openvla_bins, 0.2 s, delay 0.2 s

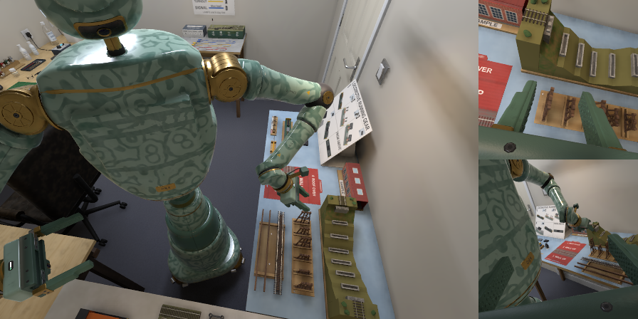R -342 175 479, 84 -38 38, 54 66 -52, 110. L 244 154 819, 71 54 46, -16 75 -64, 50. Base. Camera 1726, -3 -65 -76

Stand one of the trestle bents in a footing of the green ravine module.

128 128 128 128 128 128 255 129 138 140 128 127 129 79 128 128 128
